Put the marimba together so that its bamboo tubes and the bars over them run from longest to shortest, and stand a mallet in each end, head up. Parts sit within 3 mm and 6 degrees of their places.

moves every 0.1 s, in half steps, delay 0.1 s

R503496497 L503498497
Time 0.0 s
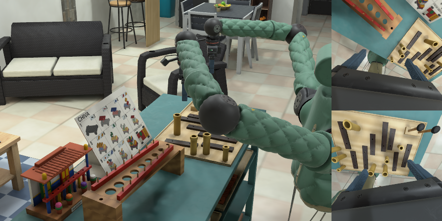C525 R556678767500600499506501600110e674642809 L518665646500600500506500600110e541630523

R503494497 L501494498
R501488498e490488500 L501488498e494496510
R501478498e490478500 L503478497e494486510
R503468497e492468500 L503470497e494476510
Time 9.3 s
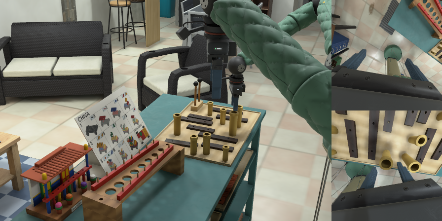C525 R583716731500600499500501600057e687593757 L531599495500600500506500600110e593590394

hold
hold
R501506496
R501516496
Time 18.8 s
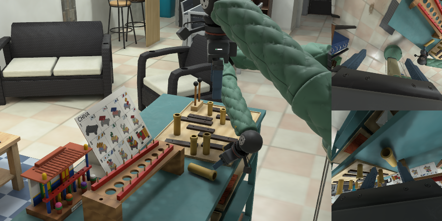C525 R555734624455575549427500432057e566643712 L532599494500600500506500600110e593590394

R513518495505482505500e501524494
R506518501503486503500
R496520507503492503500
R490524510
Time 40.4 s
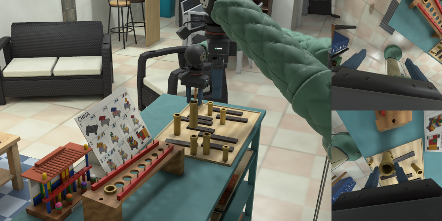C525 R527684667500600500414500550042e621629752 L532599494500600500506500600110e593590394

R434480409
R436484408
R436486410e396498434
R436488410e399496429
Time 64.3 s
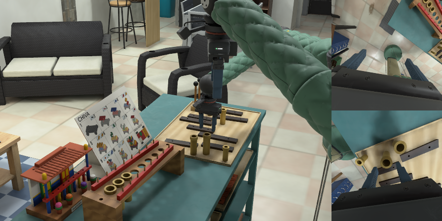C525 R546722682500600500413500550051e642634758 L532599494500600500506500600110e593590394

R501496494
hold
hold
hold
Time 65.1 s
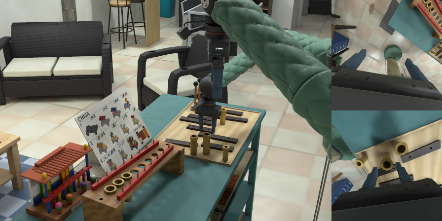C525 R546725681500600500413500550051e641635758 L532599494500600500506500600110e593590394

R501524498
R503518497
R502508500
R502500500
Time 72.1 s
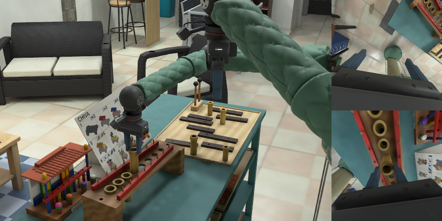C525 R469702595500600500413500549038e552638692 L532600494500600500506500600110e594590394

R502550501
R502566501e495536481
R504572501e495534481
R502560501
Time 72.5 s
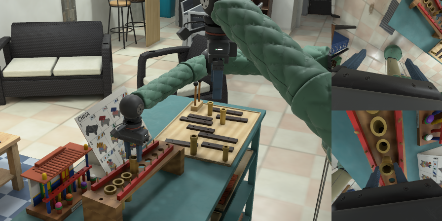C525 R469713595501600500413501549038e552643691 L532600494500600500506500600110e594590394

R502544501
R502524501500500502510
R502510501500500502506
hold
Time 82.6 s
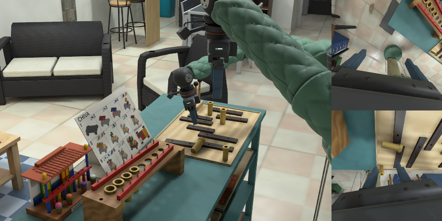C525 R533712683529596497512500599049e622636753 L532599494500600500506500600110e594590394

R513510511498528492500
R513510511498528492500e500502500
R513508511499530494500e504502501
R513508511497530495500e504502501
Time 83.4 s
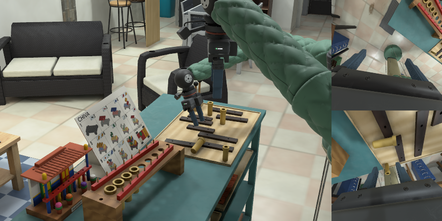C525 R538718689533592479554500584049e630636755 L532599494500600500506500600110e593590394

R513510511495530495500
R512508509495530495500
R511508512495530495500
R511510512495530495500
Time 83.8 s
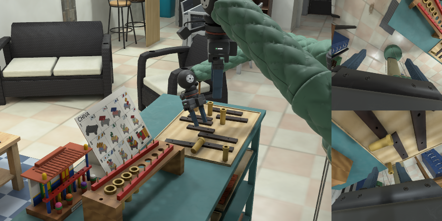C525 R540720692531590468572500570049e635637757 L532599494500600500506500600110e593590394

R511510512495530495500
R510508510495530497500
R510508510493530497500
R509508510493528497500
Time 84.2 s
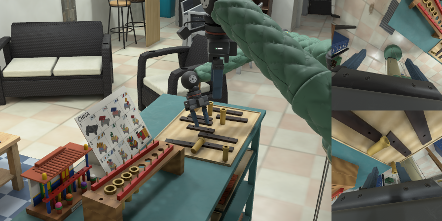C525 R542723695526587458586500552049e641637758 L532599494500600500506500600110e593590394

R509508510493528497500
R509510510493530497500
R509510512493530497500
R509508512493530497500
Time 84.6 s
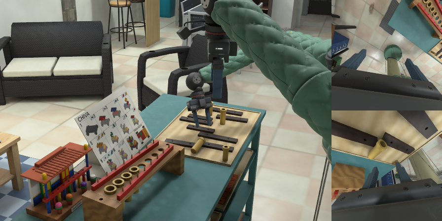C525 R543726698517584449595500532049e648636759 L532599494500600500506500600110e593590394

R509508512494530499500
R507508511492530500500
R507508511492530500500
R507508513494530499500
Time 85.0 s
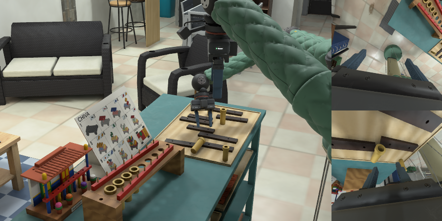C525 R544728701506581441600500510049e655635761 L532599494500600500506500600110e593590394

R507508515494530501500
R507508513492530502500
R509508512492530502500
R507508513492530502500
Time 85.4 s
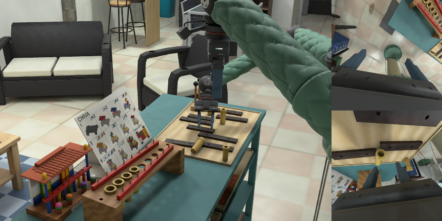C525 R545731704492577437599500487049e662633761 L532599494500600500506500600110e593590394

R507508513492530502500
R506508515492530502500
R505508511495526503500
R506506509497520503500
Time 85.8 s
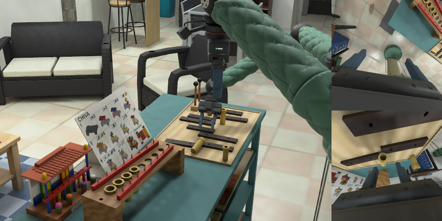C525 R546733708477574436594500465049e668631762 L532599494500600500506500600110e593590394

R503504505497518503500
R500502502496516501500
R500504500496512501500
R500506500499510502500
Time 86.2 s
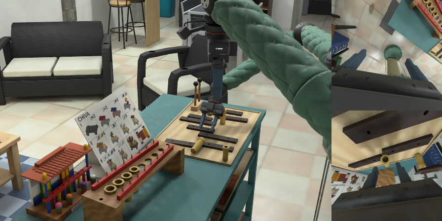C525 R547735709468571438589500454049e671630762 L532599494500600500506500600110e593591394

R498512492
R496516484500502500500
R497512486
hold
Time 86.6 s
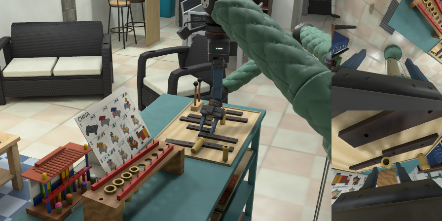C525 R546739707465571439587500451049e670631762 L532599494500600500506500600110e593591394

hold
hold
R496504493
R491514486
R489520480
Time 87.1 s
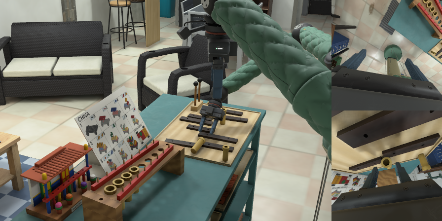C525 R545739707465571439587500451049e669631762 L532599494500600500506500600110e593590394

R491520479
R492518481
R494516481
R494512483500500502500
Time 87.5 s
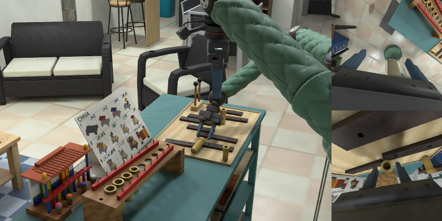C525 R543744703465571439587500451049e664634761 L532599494500600500506500600110e593590394

R495510487
R498504490
Re479502499
hold
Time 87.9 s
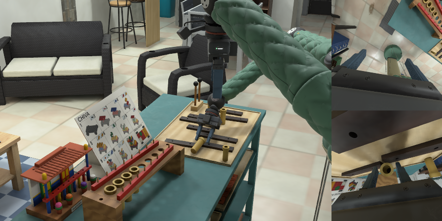C525 R541747700465571439587500451049e662636761 L532599494500600500506500600110e593590394

R500496500500500500460
R504500499500500500460
R502496500500500500460
R502496500500500500463
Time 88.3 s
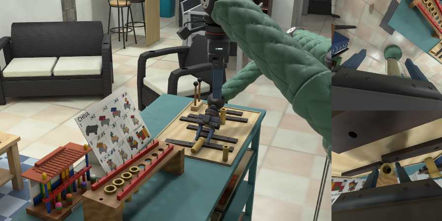C525 R541747700465571439587500451038e661635761 L532599494500600500506500600110e593590394

hold
R501496498
hold
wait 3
R501480498
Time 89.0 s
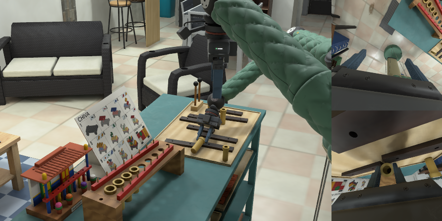C525 R541747700465571438587500451034e661635761 L532599494500600500506500600110e593590394

R501460498
R504434499502498500500
R503410497
R501404496509492496500
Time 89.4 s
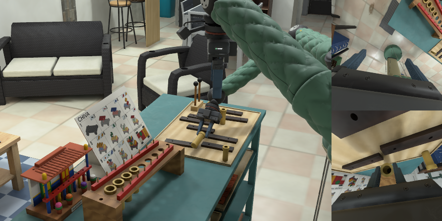C525 R541737700466571439587500451034e665633761 L532599495500600500506500600110e593590394

R500412490517486492500
R489430478518486490500
R477444462518486490500
R467454446519484492500
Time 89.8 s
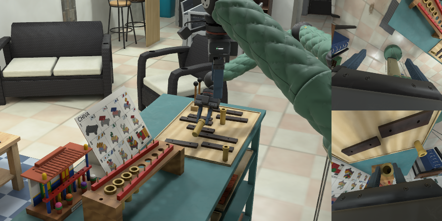C525 R540721697475579444591500459034e667630762 L532599494500600500506500600110e593590394

R460458435521484493500
R460460433521484493500
R460458431521484493500
R462460433521484495500e399510482
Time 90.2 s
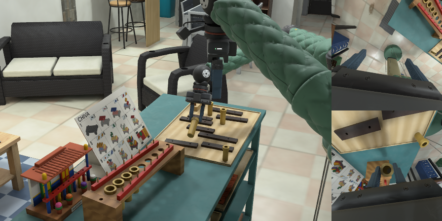C525 R531712684486588455596500471034e653633760 L531599494500600500506500600110e593590394

R460458431521484495500e392502478
R458458434521484495500
R458458434522484497500
R458460434520484497500
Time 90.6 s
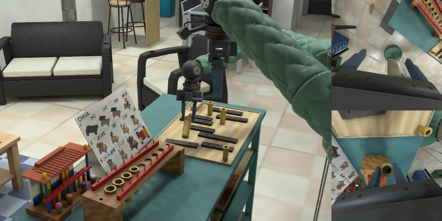C525 R522704670495595468599500483034e633633756 L532599494500600500506500600110e593590394

R458460436520484497500
R458458436522484499500
R458456434522484499500e389480448
R456458434520484499500
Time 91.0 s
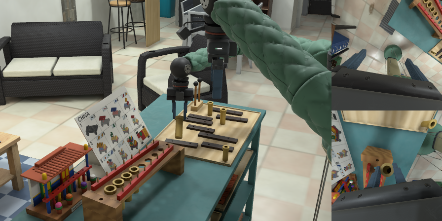C525 R512696656499599484600500495034e612633748 L532599494500600500506500600110e593590394

R457458436521486501500
R458456434523484501500
R458458436523484501500
R457458436521484503500
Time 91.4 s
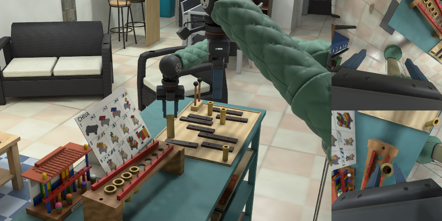C525 R502687642500600500600500507034e591627736 L532599494500600500506500600110e593591394

R455458437521484503500e413470424
R455456437521484503500e416464419
R457456436521484503500
R457458436520484506500
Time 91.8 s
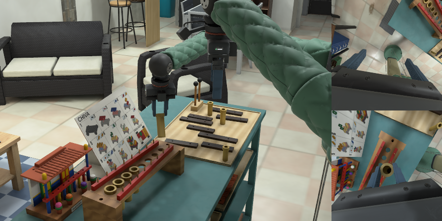C525 R492679628497599516598500519034e573620721 L532600494500600500506500600110e594590394

R455460439520484508500
R458468444520484508500
R464480453520484506500
R471494464518486506500e458484436
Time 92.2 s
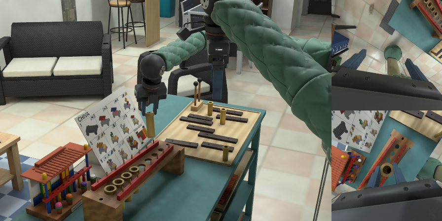C525 R482672614491595530595500530034e560614705 L532600493500600500506500600110e594591394

R477506472516488507500
R483518479516486509500
R486532483516486509500
R487548489518486508500
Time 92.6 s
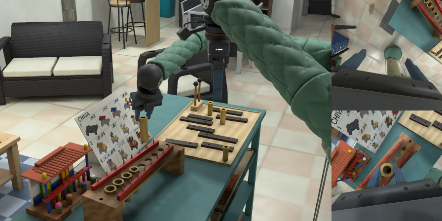C525 R477675608482589541592500540034e554611694 L532600494500600500506500600110e594590394

R492564494518484508500e477524462
R496576499514486509500e481532470
R499578502510490508500e484536475
R503566503
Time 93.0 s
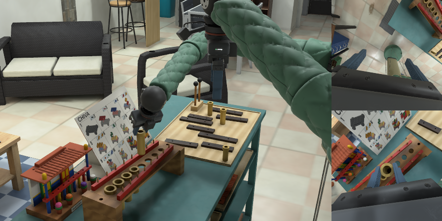C525 R474689606473583549587500549034e550614689 L532600494500600500506500600110e594590394

R505542503
R502516501
R502504501500500500500
hold
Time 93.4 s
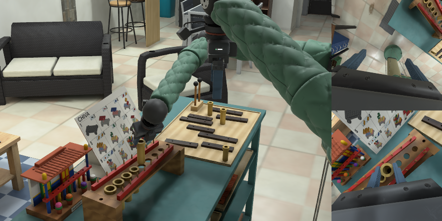C525 R474698607471582550587500550034e549619688 L532599494500600500506500600110e594590394

hold
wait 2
R503498503
R503498505
hold
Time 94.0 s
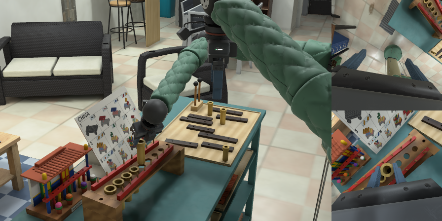C525 R474698607471582550587500550034e549619687 L532600494500600500506500600110e594590394

R505496503
hold
hold
R501508504
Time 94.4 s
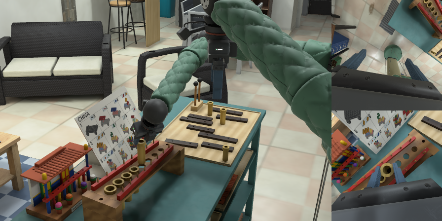C525 R475698607471582550587500550034e549619688 L532600494500600500506500600110e594590394

R501518506
R503518505
R503510503
R502506501
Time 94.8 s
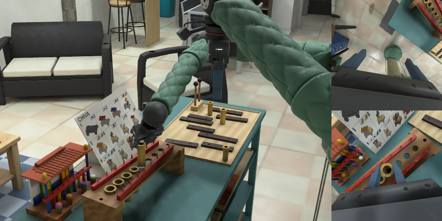C525 R475701608471582550587500550034e549621688 L532600494500600500506500600110e594590394

R502506501
hold
hold
hold
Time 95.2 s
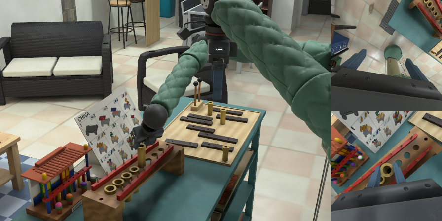C525 R475703608471582550587500550034e549622688 L532600494500600500506500600110e594590394

R503510503
R503524503e493514485
R502548501
R502562501
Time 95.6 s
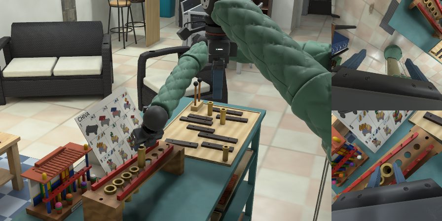C525 R475706608471582550587500550034e549623687 L532599494500600500506500600110e594590394

R504566501
R502554501e491534479
R504538501
R504520501500500500510
